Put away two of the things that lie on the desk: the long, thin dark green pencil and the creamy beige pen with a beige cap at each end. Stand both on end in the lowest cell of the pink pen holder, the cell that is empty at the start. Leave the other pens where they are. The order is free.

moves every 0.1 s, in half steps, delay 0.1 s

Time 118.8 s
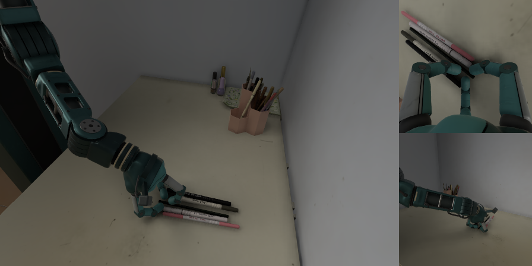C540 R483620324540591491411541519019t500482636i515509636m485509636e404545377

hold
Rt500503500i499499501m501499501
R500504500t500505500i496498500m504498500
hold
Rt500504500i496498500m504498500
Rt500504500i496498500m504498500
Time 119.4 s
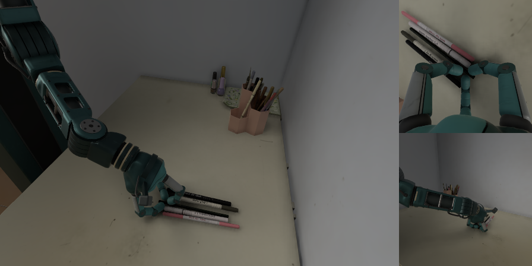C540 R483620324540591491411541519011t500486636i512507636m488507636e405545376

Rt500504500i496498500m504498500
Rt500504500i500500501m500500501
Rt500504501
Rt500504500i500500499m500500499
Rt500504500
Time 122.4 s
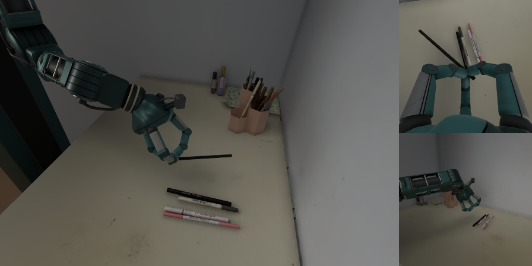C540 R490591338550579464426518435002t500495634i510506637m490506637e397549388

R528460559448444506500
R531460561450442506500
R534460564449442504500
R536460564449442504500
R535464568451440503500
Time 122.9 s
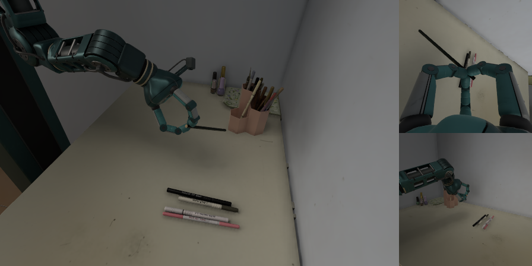C540 R499579356569561461475470408002t500495634i510506637m490506637e398549392

R537464569453438503500
R539466571453438503500
R539466571453438503500
R539468571455438502500
R541468570455438502500
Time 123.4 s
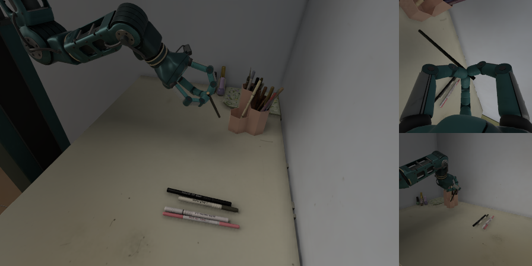C540 R509570373584550479520436426002t500495634i510506637m490506637e403548393

R543472570457436502500
R545474568458434504500
R544476566458434506500
R542478564461436507500
R538482557465440506500
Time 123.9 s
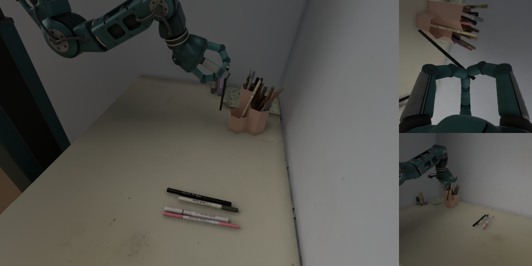C540 R522562394584552514554417486002t500495634i510506637m490506637e422541393

R534486547469446507500
R527490537475454506500
R521492526481464505500
R511496514488480503500
hold
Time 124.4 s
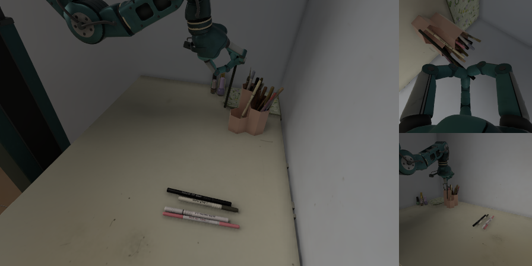C540 R528560403573561532556421523002t500495634i510506637m490506637e434534395

hold
hold
R514496509
R531494517
R542500523
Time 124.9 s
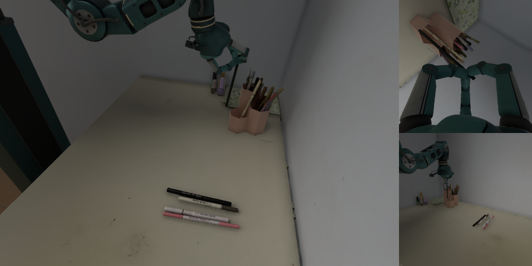C540 R531559405572561532556421524002t500495634i510506637m490506637e437532396

R544514522
R533538519500500498500
R519560510
R507568504
R504562501
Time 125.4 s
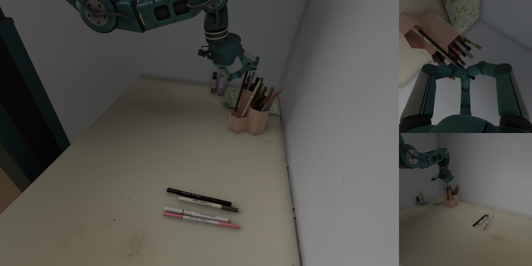C540 R539571409573561532556421525002t500495634i510506637m490506637e441529398

R502554500
R502544500
R500536500
R500526502
R500514500
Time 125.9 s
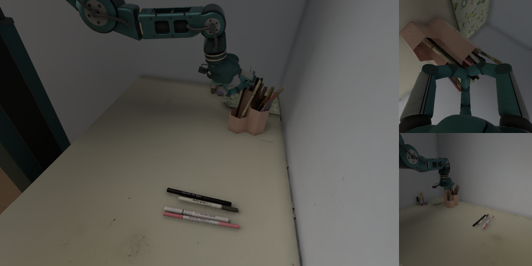C540 R539582409573561532556421525002t500495634i510506637m490506637e441528398

R500504500
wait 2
Ri493496495m507496495
Rt500501500i498499499m502499499
Rt500499500i501500500m499500500
Rt500498500i501501500m499501500
Rt500497500i502501500m498501500
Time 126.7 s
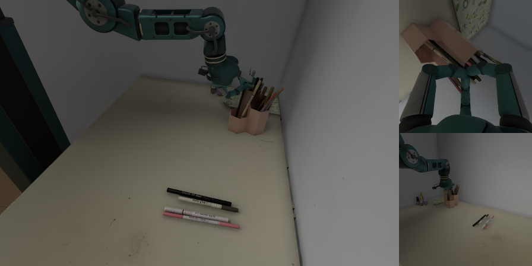C540 R539583409573561532556421525003t500494634i511506637m489506637e441528398

Rt500492501i505503500m495503500
R500498500t500490502i505503500m495503500
Rt500491502
hold
Rt500497501
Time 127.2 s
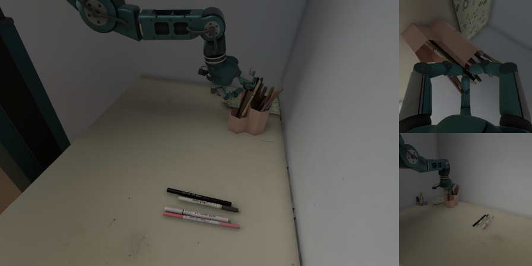C540 R539583409573561532556421525019t500483636i516509637m484509637e441528398

hold
hold
hold
R482496492t500495500i504503499m496503499
R461492483500500502500t500489501i509505500m491505500
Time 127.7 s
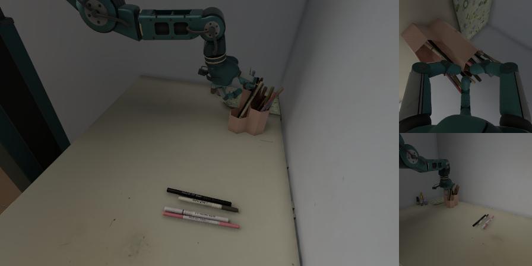C540 R538582409573561531556421525021t500481636i516509637m484509637e440530398

R438486473499500504500t500485503i514508503m486508503
R427478468497500507500t500485508i515508509m485508509
R420472465496500509500
R424468465495500512500t500494505
R435470470495500514500
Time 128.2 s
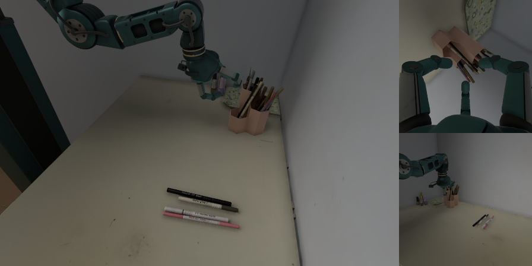C540 R519576401568567529561425527059t500462644i533519645m467519645e426539395

R452474479495500512500
R473484488
R491496496499500502500
hold
hold
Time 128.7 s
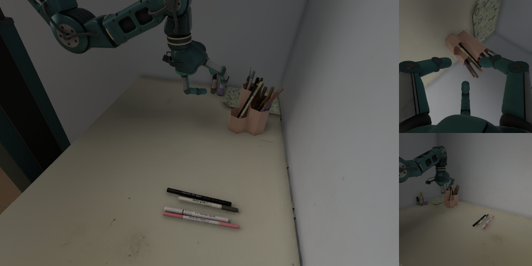C540 R512573398565571528565430528061t500462645i534519645m466519645e424541395

hold
hold
hold
hold
hold
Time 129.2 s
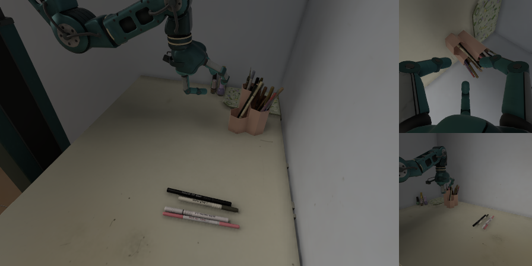C540 R512573398565571528565430528061t500461645i534519645m466519645e424541395

hold
hold
hold
hold
hold
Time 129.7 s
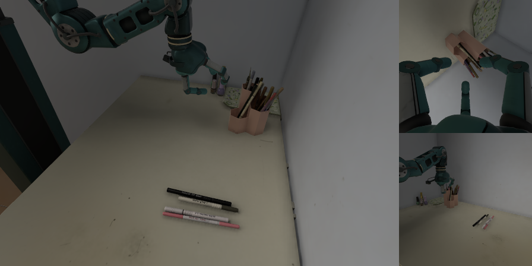C540 R512573398565571528565430528061t500461645i534519645m466519645e424541395

done
